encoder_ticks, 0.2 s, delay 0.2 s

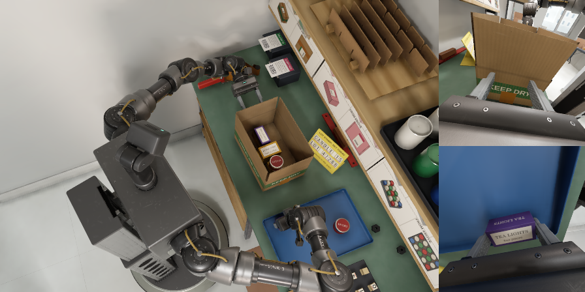R joints 89 49 -116 117 -55 -8 -107, 436 -273 22, 3 20 -98, -99 16 1, 81. L joints 72 27 -132 36 83 70 -48, 592 184 138, -18 -96 -24, -98 18 0, 70. Torso joints 689. Base. Camera 60 -424 1535, 20 35 -91, 84 -55 -3
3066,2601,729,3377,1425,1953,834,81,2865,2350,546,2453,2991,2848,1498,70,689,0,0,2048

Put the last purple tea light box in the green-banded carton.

3154,2610,744,3428,1386,2011,891,71,2868,2351,540,2454,2998,2843,1503,70,687,0,0,2048
